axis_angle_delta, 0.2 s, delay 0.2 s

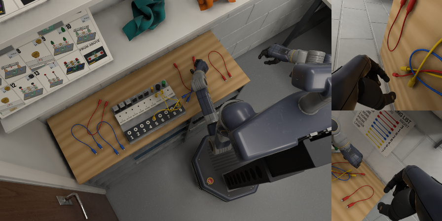R 371 -122 276, 26 21 -94, 73 59 34, 12, tips 15 28 124, 15 66 126, 6 44 74, -10 40 66, -21 39 60. L 520 160 74, 62 28 -73, -41 91 0, 12, tips 15 -28 125, 15 -66 125, 6 -43 74, -10 -40 66, -21 -39 60. Base. Camera -116 538 1444, 31 -10 -95, -30 -96 1

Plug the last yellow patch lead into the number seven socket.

right position: 0.0 0.0 0.0; gripper: 1.2; thumb: 0.0 0.0 0.0; index: 0.0 0.0 0.0; middle: 0.0 0.0 0.0; ring: 0.0 0.0 0.0; little: 0.0 0.0 0.0
left position: -0.1 -0.1 -2.5; rotation: 0.51 -0.85 -0.12 2.8; gripper: 1.1; thumb: 0.0 -0.1 0.0; index: 0.0 0.0 0.0; middle: 0.0 0.0 0.0; ring: 0.0 0.0 0.0; little: 0.0 0.0 0.0
base: 0.0 0.0 0.0
